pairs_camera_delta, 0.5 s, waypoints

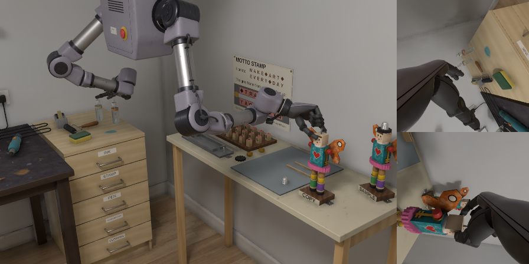R 422 8 1575, 50 77 -40, 85 -34 40, 18, tips 14 24 124, 22 68 125, 5 45 63, -12 43 56, -28 40 51. L -458 -172 2181, -89 38 26, -22 13 -97, 96, tips 15 12 123, 26 -105 124, 5 -106 125, -16 -106 122, -40 -102 103. Base. Camera 1643, -3 -93 -37

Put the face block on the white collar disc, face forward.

R: position x=+0 y=+1 z=+0 rotation rx=+0.0 ry=+0.0 rz=+0.1 grip=+47 thumb thumb_x=+2 thumb_y=-32 thumb_z=+0 index index_x=+3 index_y=+34 index_z=+0 middle middle_x=+0 middle_y=-2 middle_z=+11 ring ring_x=+0 ring_y=-2 ring_z=+6 little little_x=+0 little_y=+0 little_z=+7 | L: position x=+0 y=+0 z=+0 | base forward=+0 left=+0 turn_left=+0.0
